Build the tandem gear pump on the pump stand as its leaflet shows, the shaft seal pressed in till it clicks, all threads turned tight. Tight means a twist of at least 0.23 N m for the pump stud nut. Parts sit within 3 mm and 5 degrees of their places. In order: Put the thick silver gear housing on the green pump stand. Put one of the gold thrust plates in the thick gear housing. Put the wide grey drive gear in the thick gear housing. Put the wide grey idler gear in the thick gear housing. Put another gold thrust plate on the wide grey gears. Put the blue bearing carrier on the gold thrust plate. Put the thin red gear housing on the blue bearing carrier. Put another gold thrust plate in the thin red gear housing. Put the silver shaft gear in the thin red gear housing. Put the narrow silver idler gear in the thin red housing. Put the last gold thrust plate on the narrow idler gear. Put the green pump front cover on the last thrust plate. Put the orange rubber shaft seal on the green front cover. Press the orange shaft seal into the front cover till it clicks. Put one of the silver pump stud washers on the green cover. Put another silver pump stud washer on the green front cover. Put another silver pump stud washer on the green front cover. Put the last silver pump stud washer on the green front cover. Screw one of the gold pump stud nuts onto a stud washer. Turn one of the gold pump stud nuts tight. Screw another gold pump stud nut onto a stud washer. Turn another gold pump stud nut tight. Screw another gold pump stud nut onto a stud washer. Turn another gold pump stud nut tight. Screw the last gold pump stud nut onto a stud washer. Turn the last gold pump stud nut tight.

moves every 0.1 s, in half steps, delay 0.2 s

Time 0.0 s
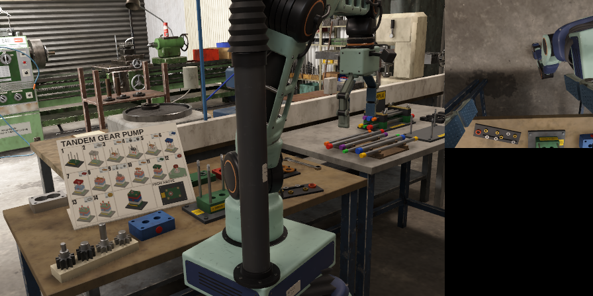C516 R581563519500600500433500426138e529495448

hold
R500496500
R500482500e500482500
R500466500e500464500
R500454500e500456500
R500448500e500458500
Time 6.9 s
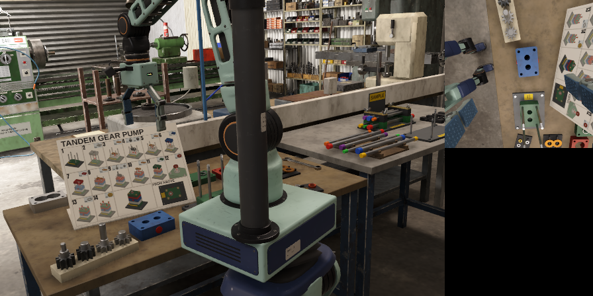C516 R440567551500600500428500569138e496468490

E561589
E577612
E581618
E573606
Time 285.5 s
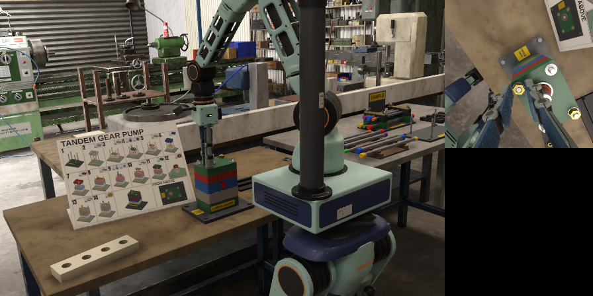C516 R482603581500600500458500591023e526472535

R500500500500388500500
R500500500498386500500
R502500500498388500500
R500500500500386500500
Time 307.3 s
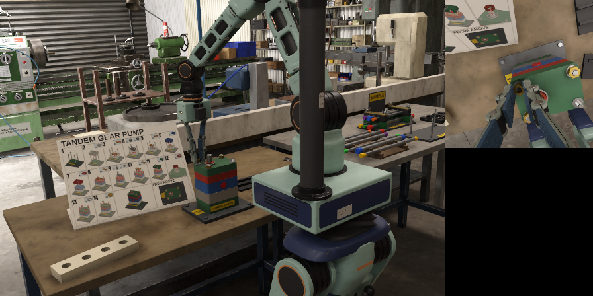C516 R473602594500600500584500554016e533478559

hold
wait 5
R500500500500504500500
R500502500500514500500
R500504500500534500500
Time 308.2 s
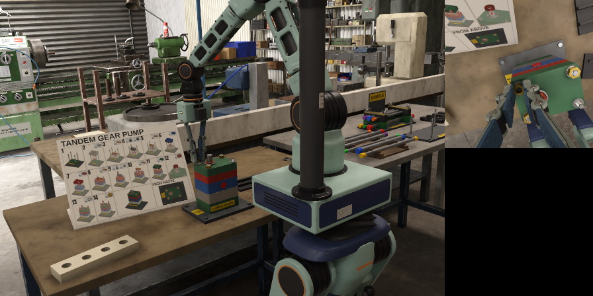C516 R473602594500600500584500554016e533478559

R500504500500564500500
R500504500500588500500
R500504500500596498500
R500504500500594498500
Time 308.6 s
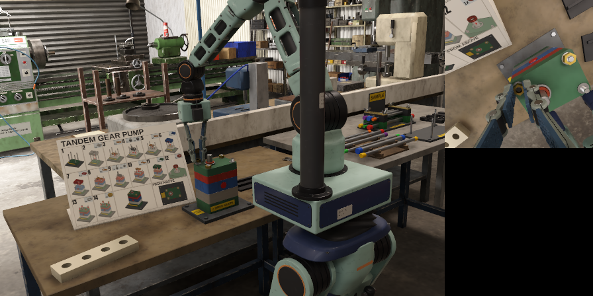C516 R473602594500600500598500521016e532478558

R500504500502596500500
R500502500502596500500
R500502500500596500500
R500502500500596500500
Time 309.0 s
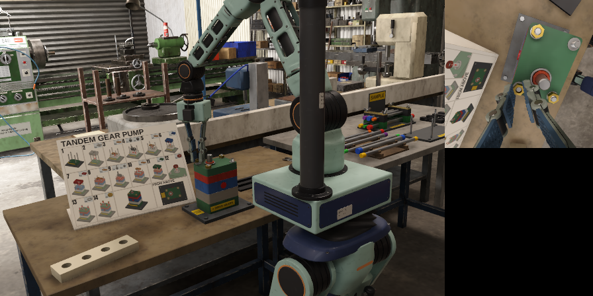C516 R473603594500600500588500452016e529477554

R500504498500594500500
R500504498500594500500
R500502498500594498500
R500502498500594498500
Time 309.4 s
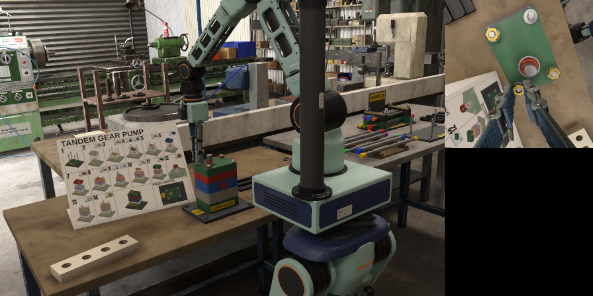C516 R473603594500600500534500406016e526477551

R500504498500594500500
R500502498502594500500
R500502498500594500500
R500504498500594500500
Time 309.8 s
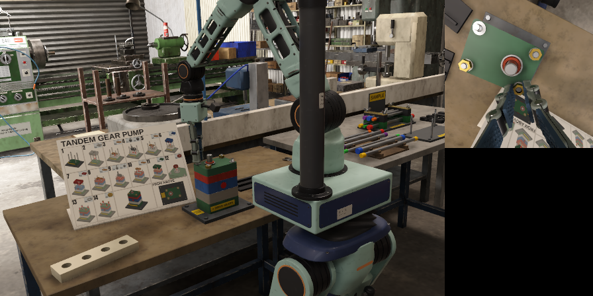C516 R473603594500600500464500407016e523477548

R500502498500594500500
R498502498500596500500
R498504498500596500500
R498504498500594500500
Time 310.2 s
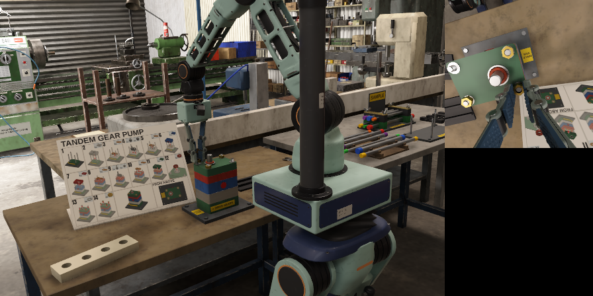C516 R473603594500600500412500453016e520477545

R498502498500596498500
R498502498500594500500
R498504498502594500500
R498502498502594500500
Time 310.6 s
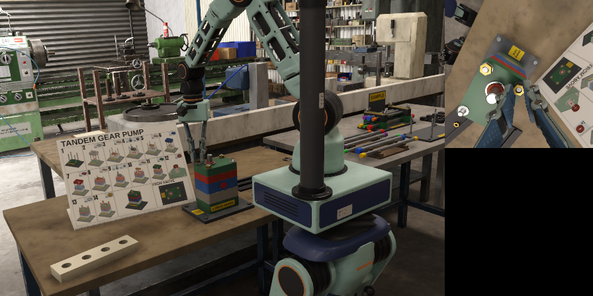C516 R473603594501600500403501523016e517478542

R498502498500594500500
R498502498500594500500
R498504498500594500500
R498504498500594500500
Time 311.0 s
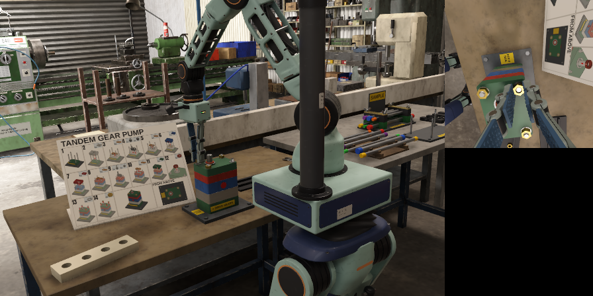C516 R473603594500600500442500581016e514478538

R498502498500594500500
R498502498500574500500
R498502498500534500500
R498502498500508500500
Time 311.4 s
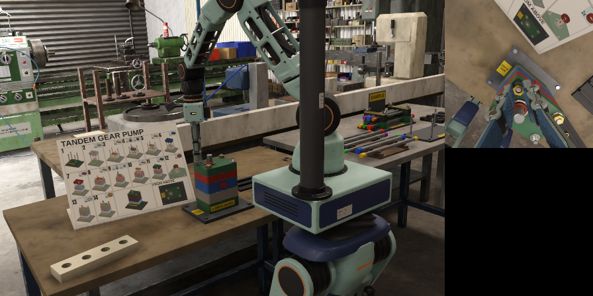C516 R473603594500600500507500600016e510480535

hold
hold
R498500500500490500510
R500500500500474500507
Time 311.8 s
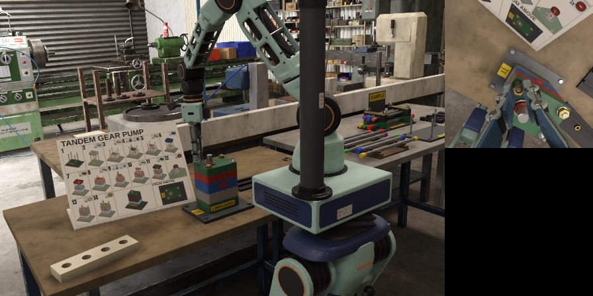C516 R473603594500600500516500599016e509480534

R500500500500438500500
R502500500500402500500
R500498502500386500500
R500498502500388500500
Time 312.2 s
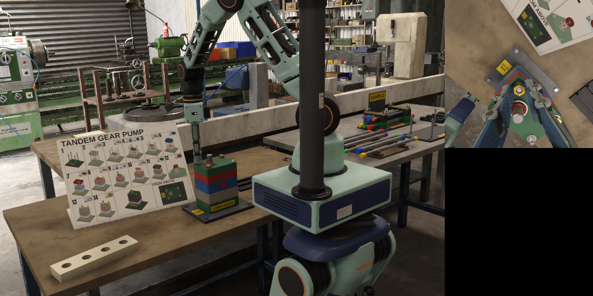C516 R473603594500600500483500599023e510480535

R500500500498388500500
R500502498498386500500
R500500500498386500500
R500498500500386500500
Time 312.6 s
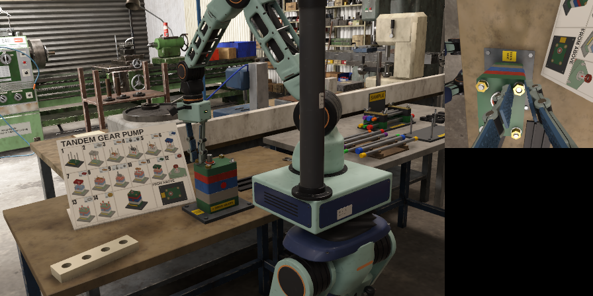C516 R473603594501600500414500552023e515478540

R500500500500388500500
R500500500498386500500
R500500500498384500500
R500500500498386500500
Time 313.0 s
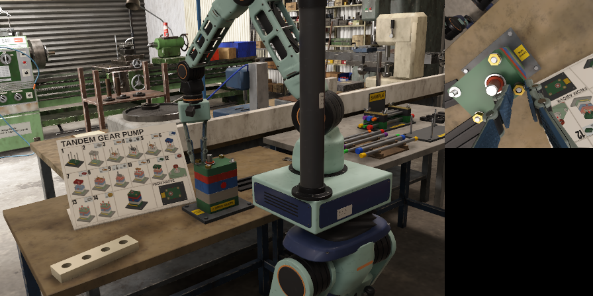C516 R473603594501600501405501470023e519477544

R500500500498388500500
R500500500500386500500
R500500500500386500500
R500500500498386500500
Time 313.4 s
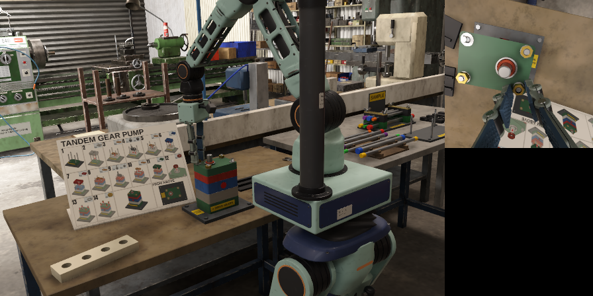C516 R473603594501600500461500408023e523477548

R500500500498388500500
R500500500498386500500
R500500500500386500500
R500500500500388500500e512502512
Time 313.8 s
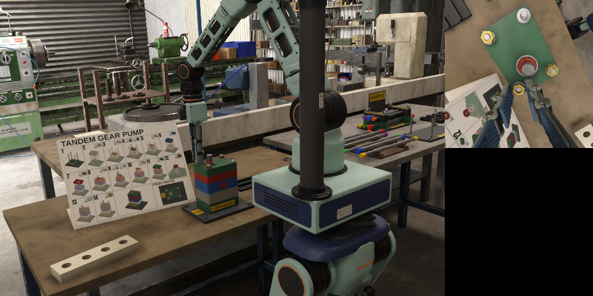C516 R473603594501600500545500411023e526477552

R500500500498386500500
R500500500498388500500
R500500500498386500500
R500500500498394500500
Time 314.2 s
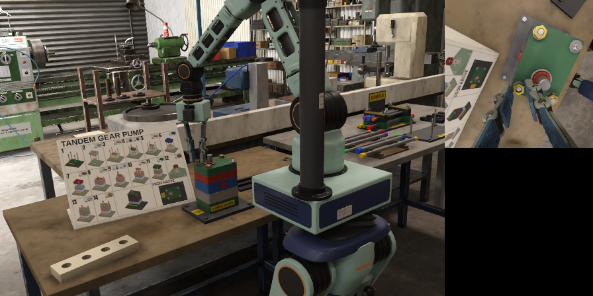C516 R473603594501600500597499475023e529478555

R500500500500432502500
hold
R500500500500498500500
R500500500
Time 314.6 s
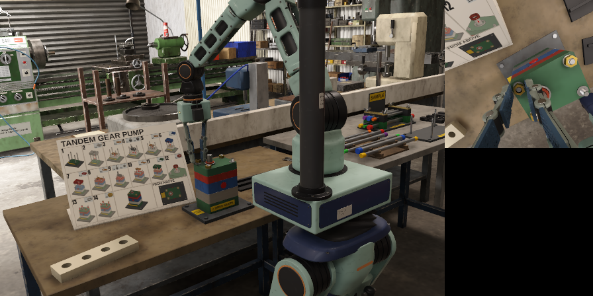C516 R473603594500600500593500536023e533479559

hold
R500500500500502500491
R500500500500510500500
R500500502500524500500
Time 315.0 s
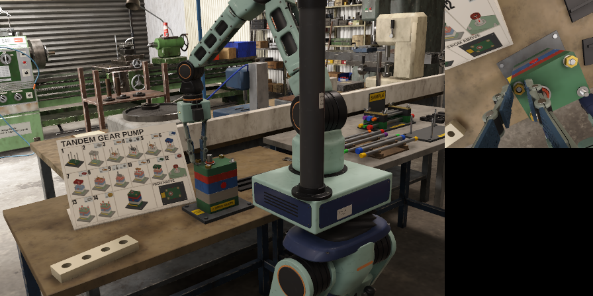C516 R473603594501600500593499536023e533479559

R500500500500562500500
R500500500502598500500
R500500500502614500497
R500500500500618500500
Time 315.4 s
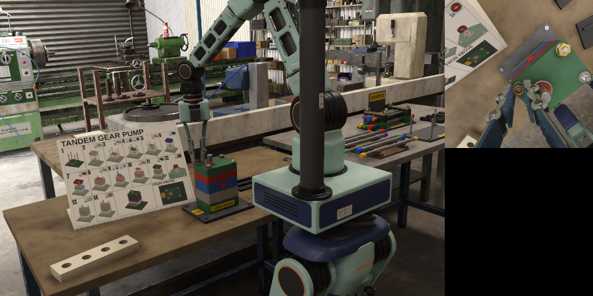C516 R473603594500600500600500502016e532478558

R500500500500618500500
R500500500502620500500
R500500500502620500500
R500500500500620500500
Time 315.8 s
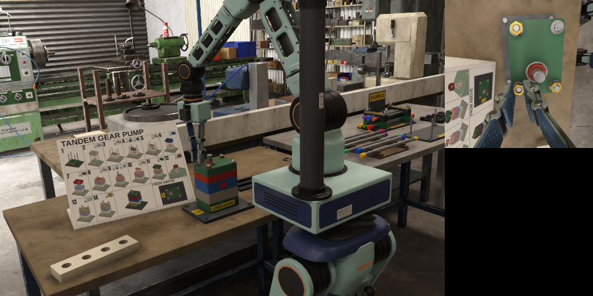C516 R473603594500600500565500424016e528477554

R500500500500618500500
R500500500500618498500
R500500500500618498500
R500500500502618500500
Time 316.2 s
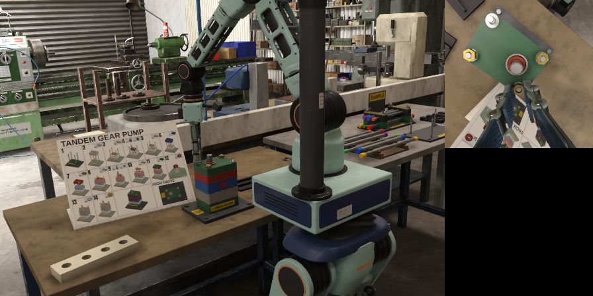C516 R473603594500600500481500402016e525477550

R500500500502618500500e480500476
R500500500502618500500
R500500500500620500500
R500500500500616500500
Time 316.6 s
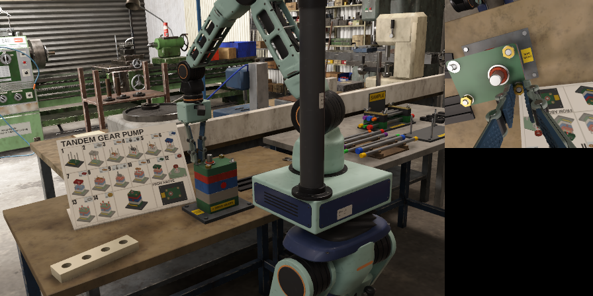C516 R473603594500600500412500453016e521477546

R500500500502618500500
R500500500502620498500
R500500500500618500500
R500500500500618500500
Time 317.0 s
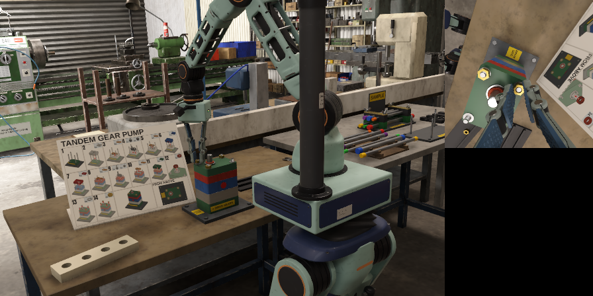C516 R473603594500600500408500539016e517478542

R500500500502618500500
R500500500502620498500
R500500500502620500500
R500500500500610500500
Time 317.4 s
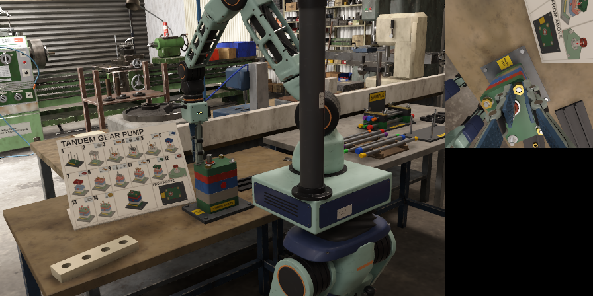C516 R473603594500600500472500596016e513479537

R500500500500570500500e479510480
hold
hold
hold
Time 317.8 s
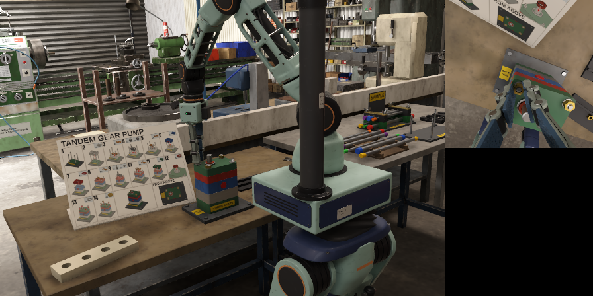C516 R473603594500600500536500593016e508481533

R500500500500490498507
R500498500500474500500
R500498500500440500500
R500500500500406500500
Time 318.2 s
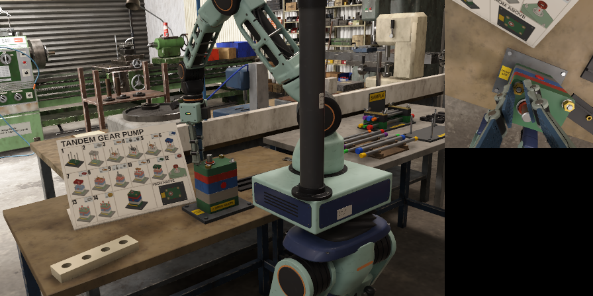C516 R473603594501600500531500595022e507481532

R500500500500390500500
R500500500500386500500
R500500500498386500500
R500500500498388500500
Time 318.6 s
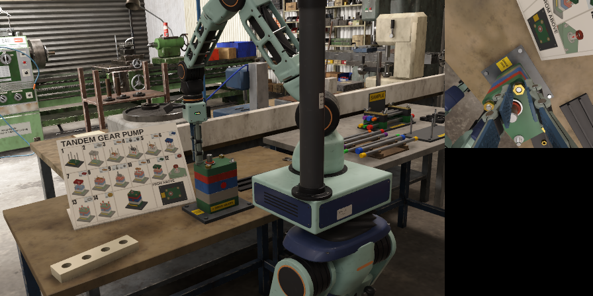C516 R473603594501600501462500592023e511479536

R500500500498388500500
R500500500498386500500
R500498500500386500500
R500498500500384502500
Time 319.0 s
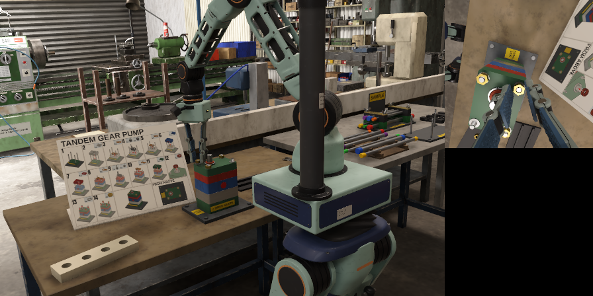C516 R473603594501600500405501532023e516478541

R500500500498388500500
R500502500498386500500
R500502500498388500500
R500500500500386500500
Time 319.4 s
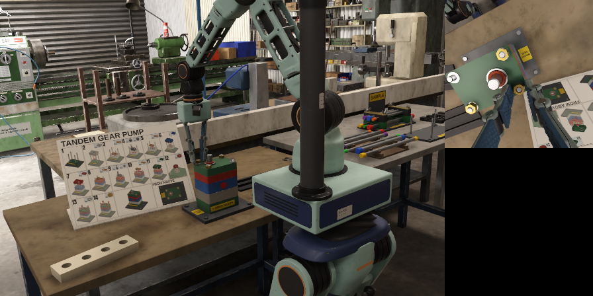C516 R473603594501600500414501449023e520477545

R500498500500384500500
R500500500498388500500
R500500500498386500500
R500500502500386500500
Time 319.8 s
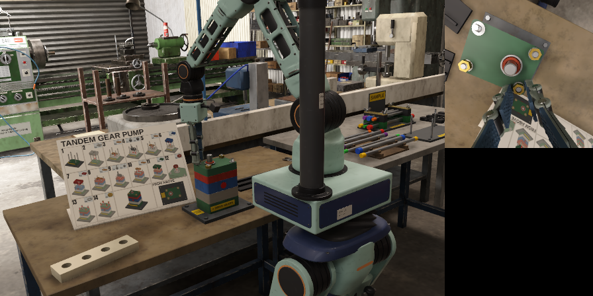C516 R473603594501600500483501402023e524477549

R500500500500386500500
R500500500498388500500
R500500500498388500500
R500500500500386500500
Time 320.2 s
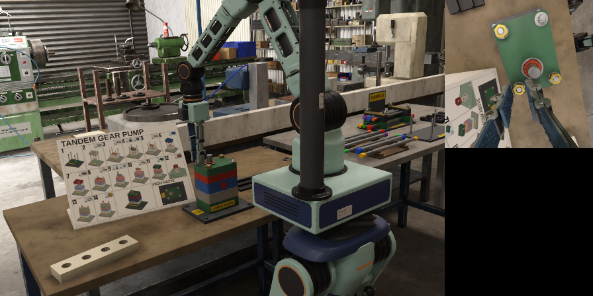C516 R473603594501600500563500422023e527477553

R502502498500388500500
R500502500498394500500
R500500500498434500500e505502509
R500500500
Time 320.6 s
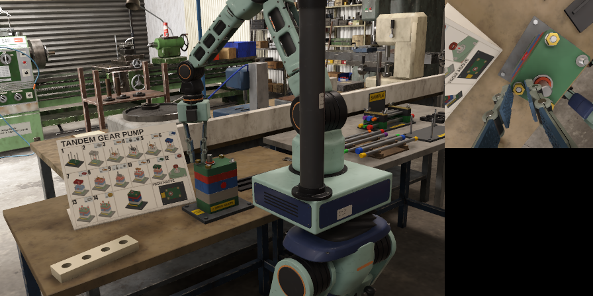C516 R473603594501600500600499496023e531478557

hold
hold
R500500502500510500491
R500500502500526500500
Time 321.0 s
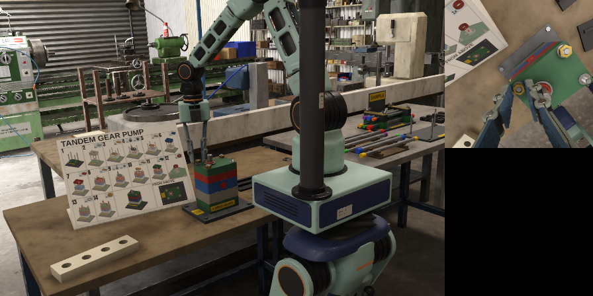C516 R473603594501600500599499516023e532478558

R500500500502564500500
R500500500502598500496
R500500500500614500500
R500500500500618500500
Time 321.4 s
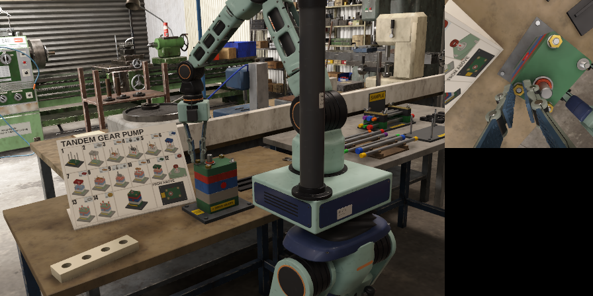C516 R473603594501600500598500481016e530478557

R500500500502620500500
R500500500502616500500
R500500500502618500500
R500500502500616500500
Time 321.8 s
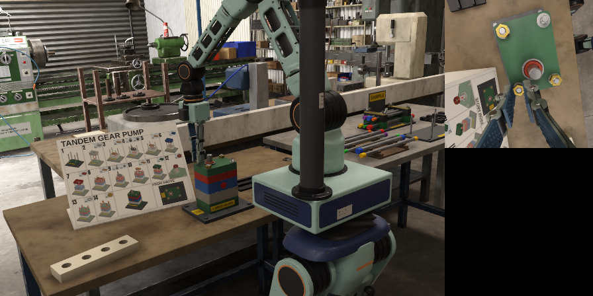C516 R473603594500600500547500412016e527477553

R500500502500620500500
R500500502502618500500
R500500502502616498500
R500500502502618498500
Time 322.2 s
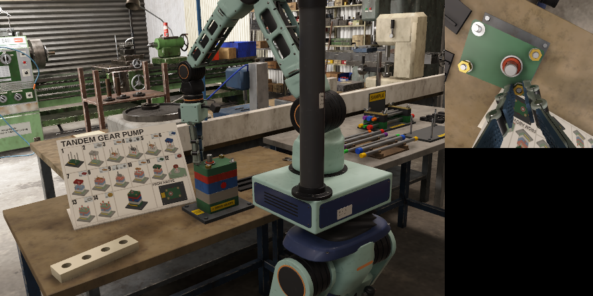C516 R473603594500600500462500408016e523477549

R500500502502618500500
R500500502502618500500
R500500502502616500500
R500500502502618500500
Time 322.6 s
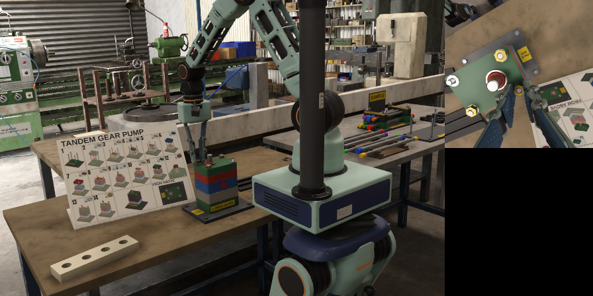C516 R473603594500600500404500472016e520477545

R502500502502616500500
R502500502502618500500e474506473
R502500502502620498500
R502500502502618498500
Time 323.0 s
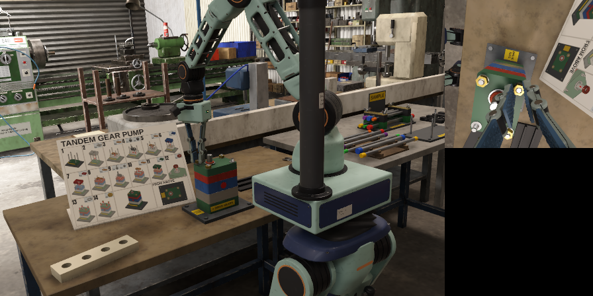C516 R473603594500600500418500557016e516478541

R502500502502618498500
R502500502502618500500
R502500502502618500500
R502500502502610498500
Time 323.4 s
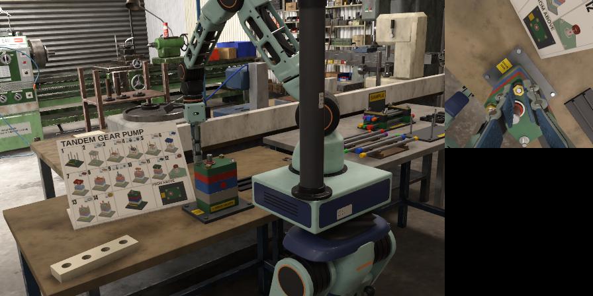C516 R473603594500600500492500600016e510480536

R502500502500568498500
hold
hold
hold
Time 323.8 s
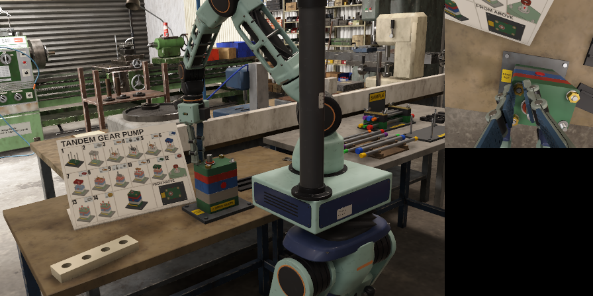C516 R473603594500600500553500585016e506482531

R502498500502490500510
R502496500500474500507
R502496500500438500500
R500500500500404500500
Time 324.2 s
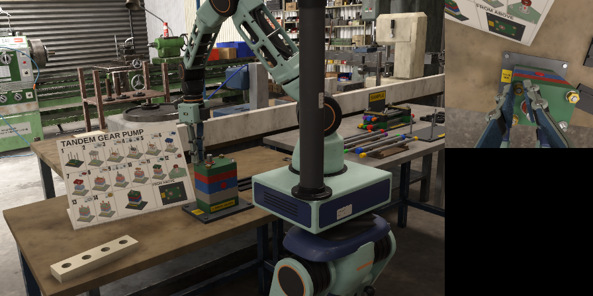C516 R473603594500600500549500587021e506482531

R500500500500388500500
R500500500498384500500
R500500500498388500500
R498500500500386500500
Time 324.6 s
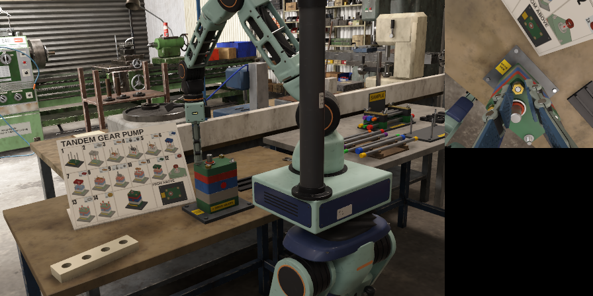C516 R473603594500600500481500598023e510479535

R500500500500388500500
R500500498498388500500
R500500500498384500500
R500500500500384500500
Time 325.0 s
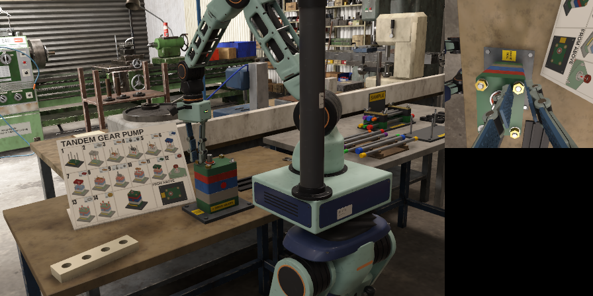C516 R473603594501600500413500550023e515478540

R500500500500388500500
R500500500498386500500
R500500500498388500500
R500500500498388500500
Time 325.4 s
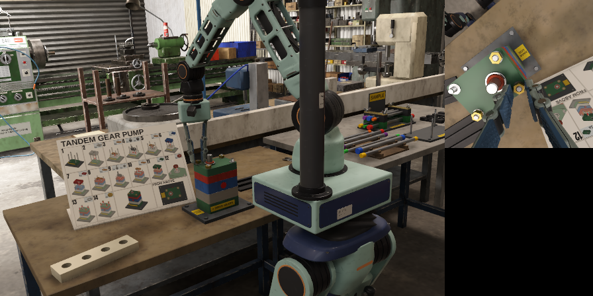C516 R473603594501600501406501466023e519477544

R500500500498386500500
R500500500500388500500
R500500500500386500500
R500500500498384500500
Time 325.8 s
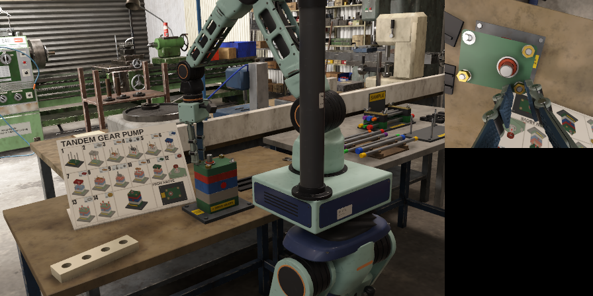C516 R473603594501600500463500407023e523477548

R500500500498386500500
R500500500498386500500
R500500498500388500500e512502512
R500500500500386500500
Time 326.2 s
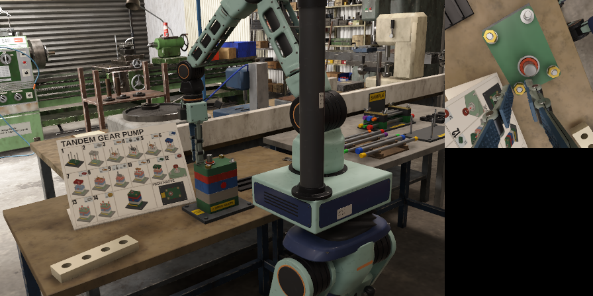C516 R473603594501600500546500411023e526477552

R500500500498386500500
R500502500498394500500
R500502500500432500500
R500500500500476500500
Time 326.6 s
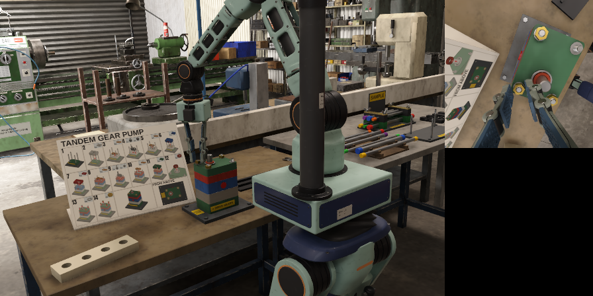C516 R473603594501600500597499476023e530478556

hold
hold
R500500500500510500491
R500500498500526500500
